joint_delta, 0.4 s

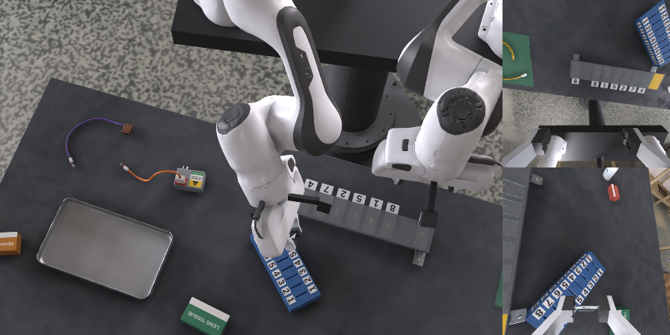R joints 17 24 6 108 54 15 62, 734 -107 133, 47 46 -75, 87 -12 47, 25. L joints 18 13 5 93 -1 74 24, 641 115 267, 0 0 -100, 0 -100 0, 80. Camera 1197 -73 1573, -38 -9 -92, -16 99 -3

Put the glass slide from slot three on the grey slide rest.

R546451454573362506473497 L500500500500500500500500
